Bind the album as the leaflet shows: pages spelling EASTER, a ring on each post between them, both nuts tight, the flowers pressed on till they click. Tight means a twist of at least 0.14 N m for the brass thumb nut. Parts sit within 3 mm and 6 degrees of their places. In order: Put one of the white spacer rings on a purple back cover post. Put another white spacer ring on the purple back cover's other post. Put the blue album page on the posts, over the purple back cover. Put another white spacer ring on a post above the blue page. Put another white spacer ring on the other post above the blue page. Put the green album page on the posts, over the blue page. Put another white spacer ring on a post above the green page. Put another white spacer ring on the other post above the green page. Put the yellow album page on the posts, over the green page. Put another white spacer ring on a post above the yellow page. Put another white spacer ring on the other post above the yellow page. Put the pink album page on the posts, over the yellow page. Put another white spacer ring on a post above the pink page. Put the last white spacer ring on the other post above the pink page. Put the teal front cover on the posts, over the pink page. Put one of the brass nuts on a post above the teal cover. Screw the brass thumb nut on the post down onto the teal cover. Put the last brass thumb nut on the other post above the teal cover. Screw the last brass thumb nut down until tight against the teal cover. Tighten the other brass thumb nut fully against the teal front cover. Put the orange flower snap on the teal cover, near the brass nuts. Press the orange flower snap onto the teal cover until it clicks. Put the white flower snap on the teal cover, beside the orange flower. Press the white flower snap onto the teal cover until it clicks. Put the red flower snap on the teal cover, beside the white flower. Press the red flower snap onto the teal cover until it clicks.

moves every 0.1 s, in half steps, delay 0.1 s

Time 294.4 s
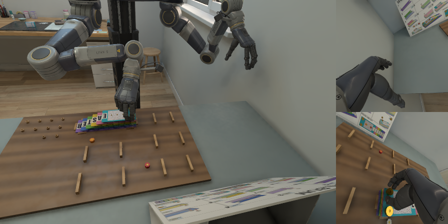C538 R478611380500600500492500400026t515527624i524567626m507567625r491541562l478540557e403569393 L587571435503600497444504583096t515512623i521394624m504394625r487393622l472396602e571585500

R496500501502414500500r500500502
R496498501502404500500e402466529
R497498503500402498500r500500502
R496498501500410498500e435448522
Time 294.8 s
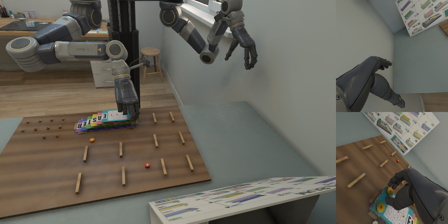C538 R478611380499600500550501413026t515527624i524567626m507567625r491541565l478540559e386563397 L587571435503600497444504583096t515512623i521394624m504394625r487393622l472396602e571585500

R496498501502420498500
R498498498502426498500
R500498498500428498500
R500498498500430498500
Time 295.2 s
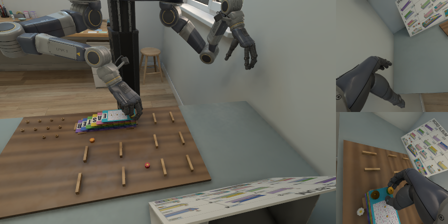C538 R477611381499600500592501460026t515527624i524567626m507567625r491541566l478540559e376553401 L587571435503600497444504583096t515512623i521394624m504394625r487393622l472396602e571585500

R500498500502428500500
R500498500502420500500
R500498502500416500500e548524477
R500498502500424498500
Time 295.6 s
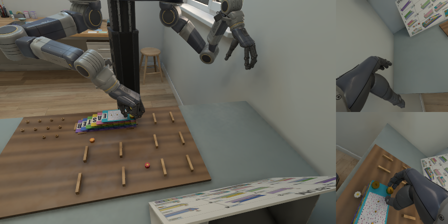C538 R477611380499600500599501514026t515527624i524567626m507567625r491541566l478540559e379557399 L587571435503600497444504583096t515512623i521394624m504394625r487393622l472396602e571585500

R500498502500438498500t500503500i500495500m500496500
R498500502500464500500t500504500i500494500m500495500e530498486
Rt500504500i500494500
Rt500504500i500498500m500495500
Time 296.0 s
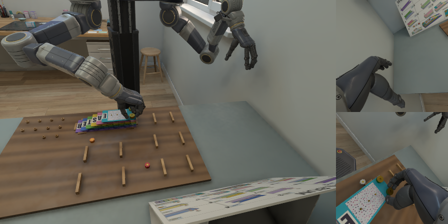C538 R477611380500600500583500556020t515529624i524564626m507564625r491541566l478540559e388559395 L587571435503600497444504583096t515512623i521394624m504394625r487393622l472396602e571585500

R498498500500506500500t500503500m500501500
R498500500500526500500t500499500i499497499m500499500
R498500500500550500500t500504498i499494498m499497498r500500499
R498500502498568500500t501509497i499492498m499493498r500500497l501500497e453484520
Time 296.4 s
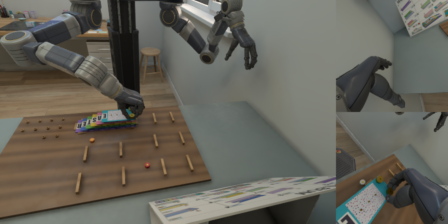C538 R477611380500600500587500549017t515531624i524562626m507564626r491541566l478540559e386559396 L587571435503600497444504583096t515512623i521394624m504394625r487393622l472396602e571585500

R498498502498582500500t501510497i499493498
R498498500500582500500t501510497r499500497
R498498500500574498500t501511497i498494498m500493497r499500497l500500498
R496498501498570500500l500500498e491484504
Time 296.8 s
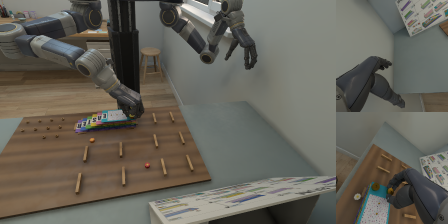C538 R477611380499600500600501495014t515532623i524560625m506562626r490540563l479540557e377554400 L587571435503600497444504583096t515512623i521394624m504394625r487393622l472396602e571585500

R496500501498570500500t501511497r500500497l500501498
R498500500500572500500i499493498r500501497l501501498
R498498500500576500500l500501498
R498498500498586500500e552534477
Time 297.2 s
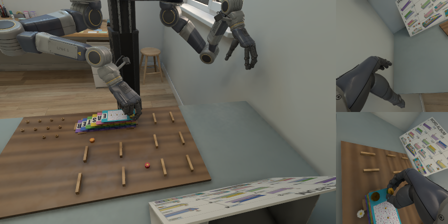C538 R478611381500600500584500445014t515533623i524560625m506563625r490541559l479541554e377553400 L587571435503600497444504583096t515512623i521394624m504394625r487393622l472396602e571585500

R498498500498596500500t501509498i499494498r500501498l500501498
R498498500500600500500t501510497i498493498m499492497e595530466
R498498500500598500500t501509497i498494498m499493497r500501498l500501498
R498498500498584500500t501510497r500501499
